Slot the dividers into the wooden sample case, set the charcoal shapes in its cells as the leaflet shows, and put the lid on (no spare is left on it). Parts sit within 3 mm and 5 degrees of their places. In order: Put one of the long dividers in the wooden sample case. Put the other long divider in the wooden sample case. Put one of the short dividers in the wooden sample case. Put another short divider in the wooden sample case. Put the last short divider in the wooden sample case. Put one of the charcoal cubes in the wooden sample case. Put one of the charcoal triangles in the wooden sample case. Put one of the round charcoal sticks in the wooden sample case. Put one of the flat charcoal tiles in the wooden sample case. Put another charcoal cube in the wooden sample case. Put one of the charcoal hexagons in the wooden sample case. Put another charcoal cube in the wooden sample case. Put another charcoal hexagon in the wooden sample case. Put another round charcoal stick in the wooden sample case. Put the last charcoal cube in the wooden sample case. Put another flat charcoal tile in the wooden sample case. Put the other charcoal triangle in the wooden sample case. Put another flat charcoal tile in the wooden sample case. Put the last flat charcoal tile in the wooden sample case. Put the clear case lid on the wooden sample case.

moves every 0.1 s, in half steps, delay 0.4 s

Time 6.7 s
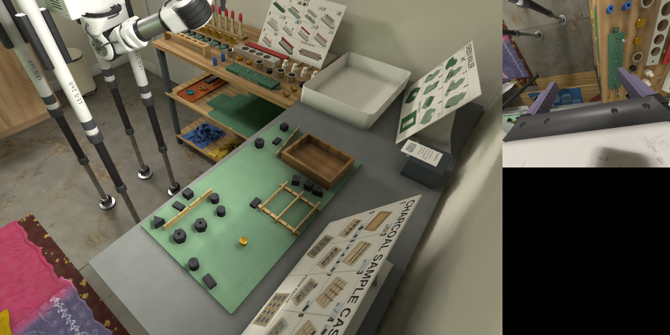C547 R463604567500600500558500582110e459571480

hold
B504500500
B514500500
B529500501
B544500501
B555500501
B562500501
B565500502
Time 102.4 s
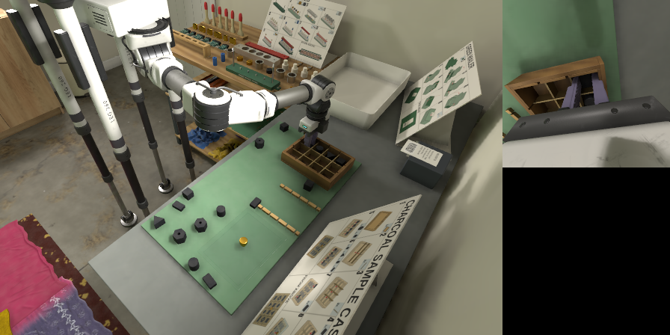C547 R555673449500600500570499571021e477604403

R476456531500506500500
R459466552500510500500
R447478568500512500500e496488499
R441490576500512500500e501494502
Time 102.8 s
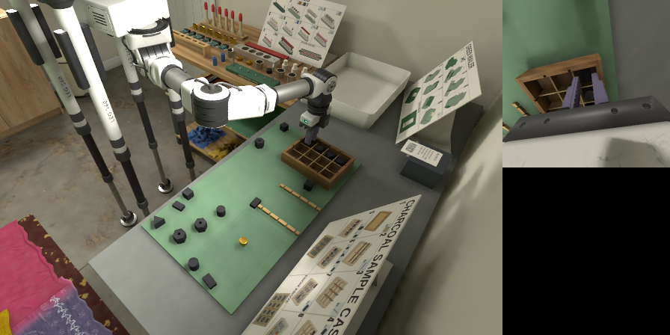C547 R555667449500600500570499571022e477600403

R443502575500512502500
R449510566501510502500
R458518554502508500500
R468522538502506500500
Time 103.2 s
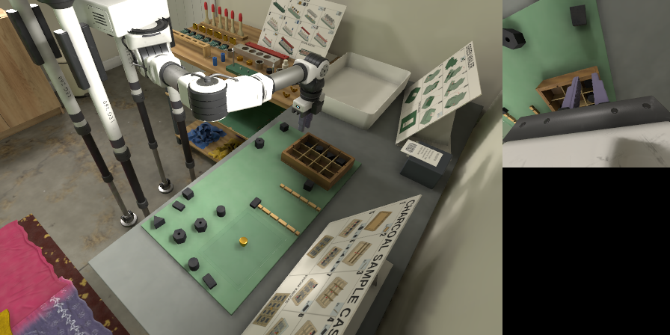C547 R548659459501600500574499567022e476596402

R479522526500504500500
R490516514
R497506505500502500500
hold
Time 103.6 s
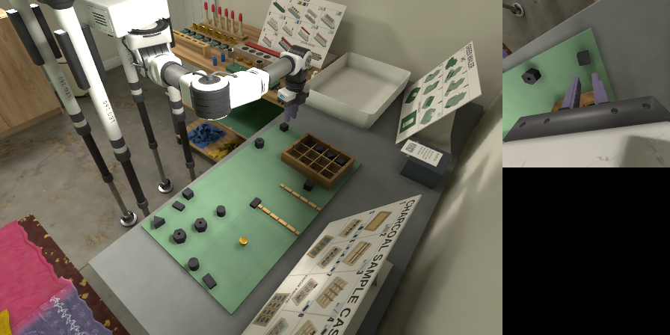C547 R538661472501600500579499561022e477596403

hold
R500500500500500500513
hold
hold
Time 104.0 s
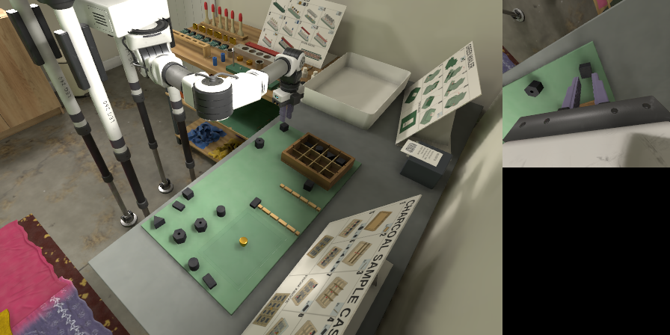C547 R535664476501600500580499559022e478597404

hold
hold
R500508500
R500516500
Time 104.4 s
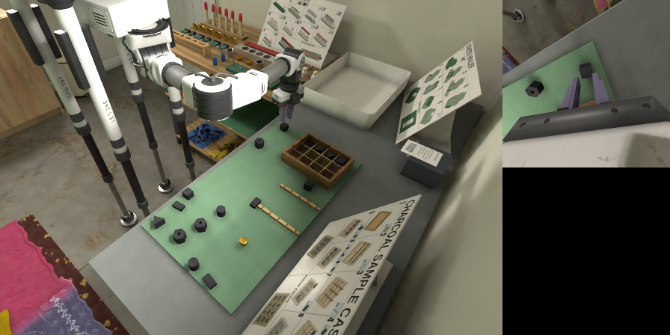C547 R535664476501600500581499559031e478597404

R500520500
R500520500
R500520500
R500520500
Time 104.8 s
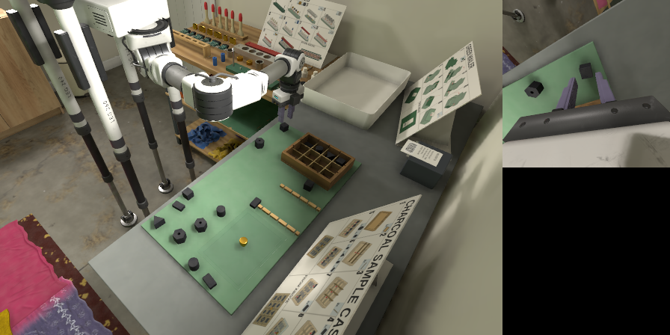C547 R535665476501600500581499559035e478597404

R500520500
R500518500
hold
R500504498
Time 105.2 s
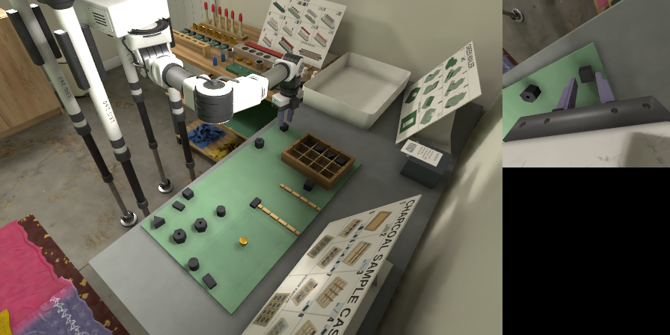C547 R535669476501600500581499559035e479599404

hold
R500500500
hold
hold
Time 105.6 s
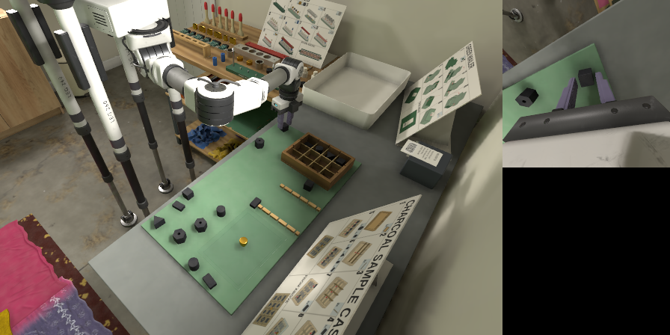C547 R535672476500600500581499559035e479601404

hold
hold
hold
R500498500500500500488
hold
R500500500
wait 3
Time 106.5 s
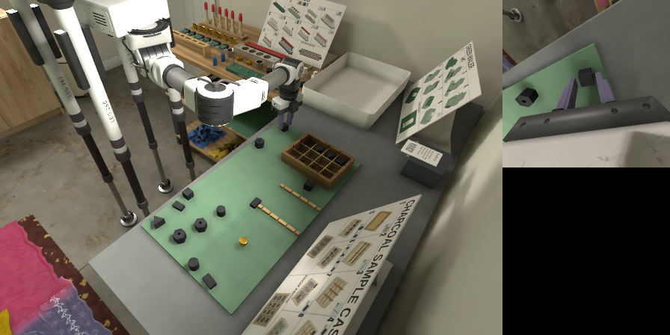C547 R535672476501600500581499559035e479601404

R500492500
R500476500
R500454500
R500438502
R507434489500498500500
R518440465500494502500
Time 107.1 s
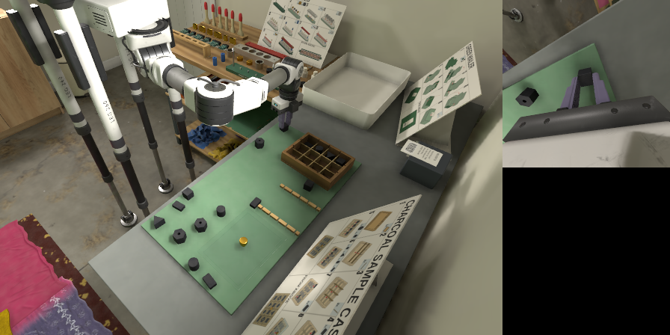C547 R535671476500600500581499559024e479601404

R531454438500492502500
R540472419500492500500
R544488408500492500500
R547496406500490500500
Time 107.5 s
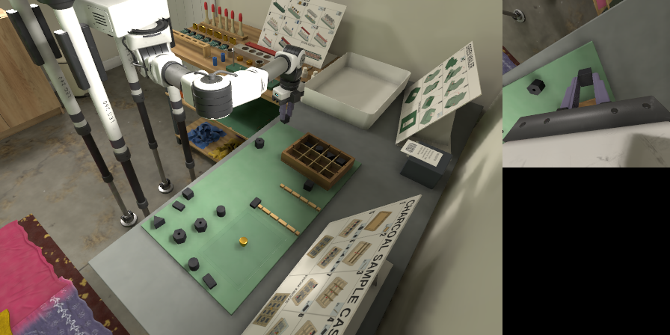C547 R535660475501600500580499560024e478595404

R547500406500490500500
R546504408500490500500
R541512415500492500500
R535520430498494500500
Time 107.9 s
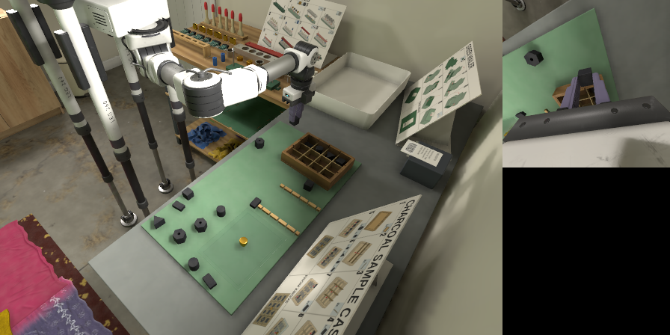C547 R542653460500600500577500564024e473593401

R525526448498494500500
R516528469
R509522481500498498500
hold
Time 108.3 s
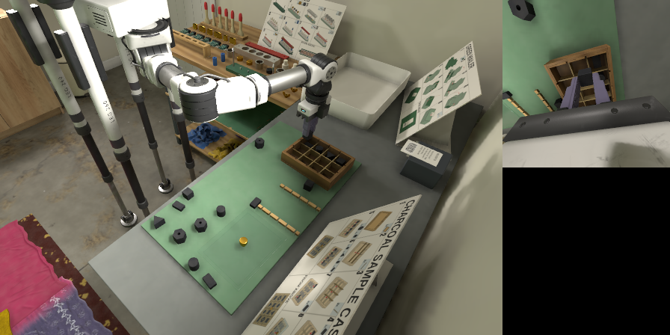C547 R552654442500600501572500569024e471595399

R500502498
hold
hold
R500516500
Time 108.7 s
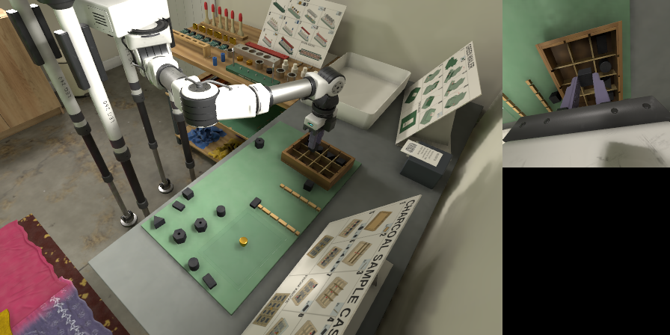C547 R556659434500600501570500571024e471598399

R500530500500498500500
R500540500
R502538500
R500532500
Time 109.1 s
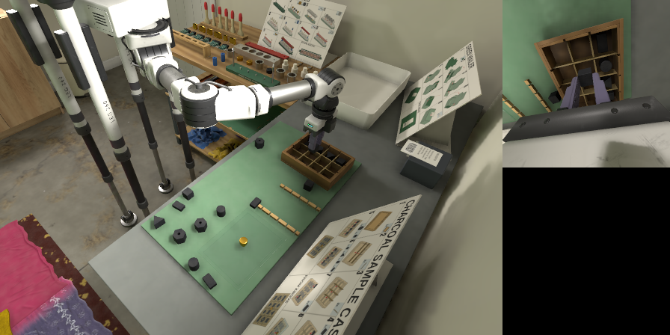C547 R556660434500600501570499571024e471598399

R500524502
R500512500
R500504500
hold
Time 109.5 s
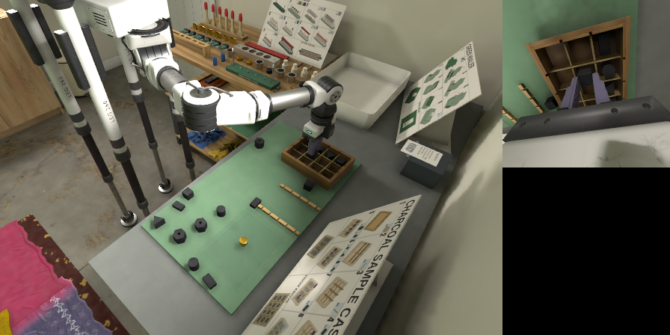C547 R556667434500600501570499572024e471602399

hold
R500500500500500500503
hold
hold
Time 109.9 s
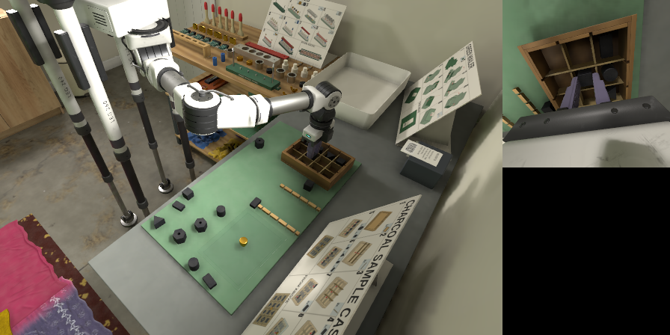C547 R556670434500600501570499572024e472603399

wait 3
R500482500
R498464501
R482452506500504500500
R459454515500506500500
R432464525500510502500e458480478
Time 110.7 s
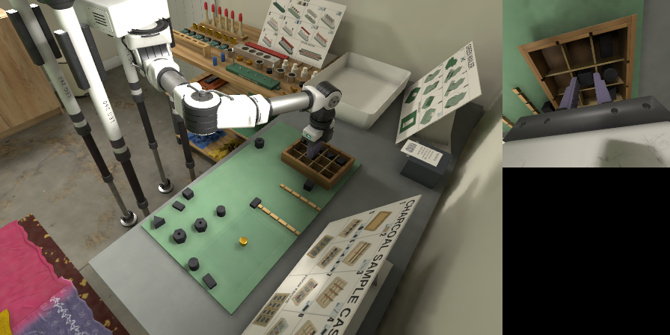C547 R556670434500600501570499572027e472603399

R414476533500512502500e449488473
R402490539500514500500
R401496538500512500500
R398500540502512500500
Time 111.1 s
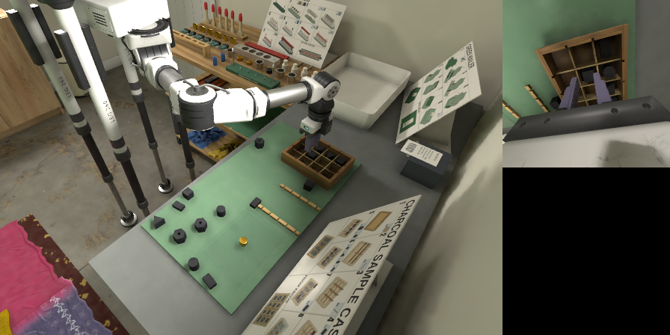C547 R552662435501600500571499570027e469599397

R402504539501512502500
R412512535501512502500
R428520528500510502500
R446526520500508500500
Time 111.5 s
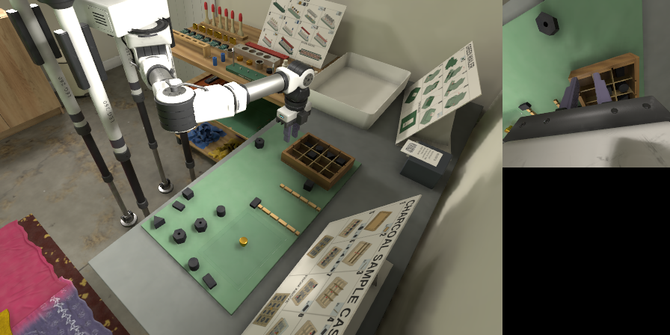C547 R533658442501600500577500564027e457596392

R466526514502506500500
R484516507
R493506503
hold
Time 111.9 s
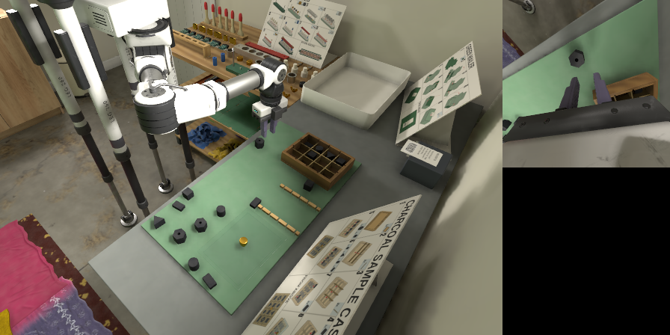C547 R516660449501600500582500558027e447595389

hold
R500500500500500500512
hold
hold
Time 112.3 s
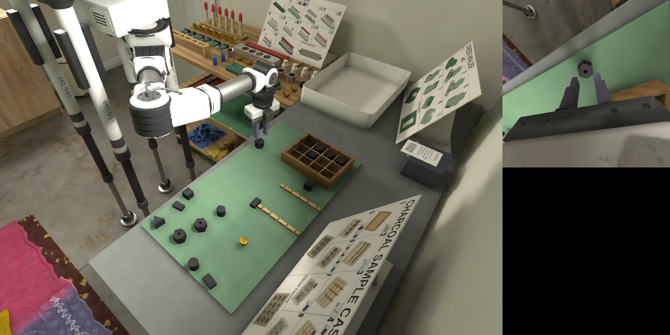C547 R511664451501600500583499555027e445597388

hold
hold
hold
R500502500
R500508498
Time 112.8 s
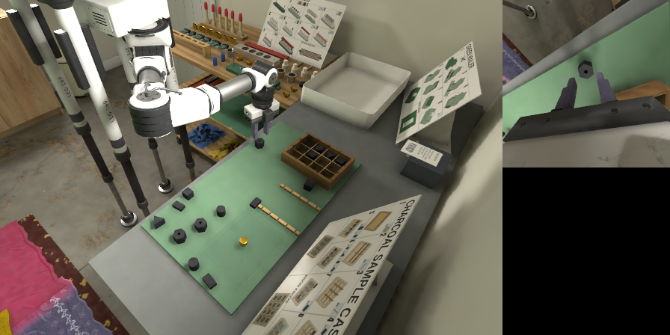C547 R511664451501600501583499555039e445597388

R502516499
R502520499
R500520500
R500518500
R500518500
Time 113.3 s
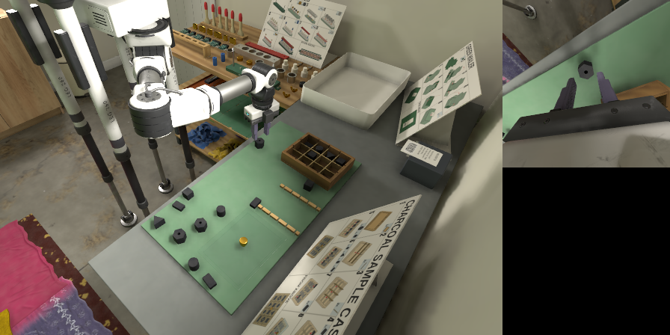C547 R511665451500600500583499555039e445597388

R500518500
R500518500
R500512500
hold
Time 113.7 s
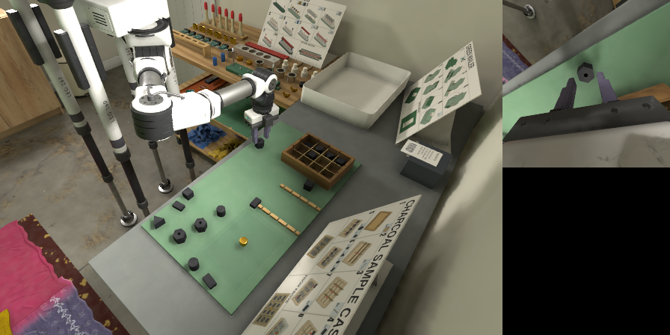C547 R511669451500600501583499555039e445599388

R500500500
hold
R500500500500500500488
hold
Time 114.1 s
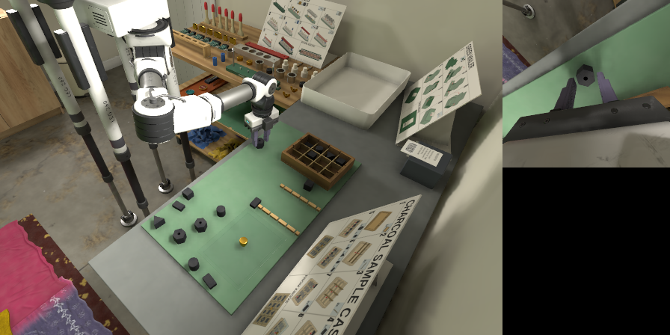C547 R511672451500600501583499555039e446601388

hold
hold
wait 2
R500496500
R500482500
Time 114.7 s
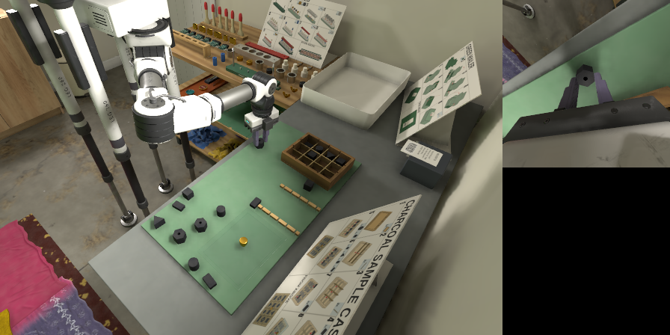C547 R511672451500600501583499555030e446601388

R500464500
R500446500
R504436499
R529436492500508500500
R555446484500516502500
R581464478500520502500
